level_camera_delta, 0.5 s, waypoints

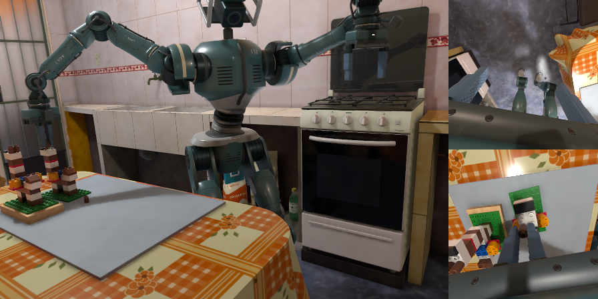R -641 206 1144, 0 100 -1, 49 1 87, 14. L 402 37 972, 0 100 0, -93 0 -37, 110. Base. Camera 411, -1 23 97, 100 6 0

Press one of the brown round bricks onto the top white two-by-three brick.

R500512501500500500486 L500500500
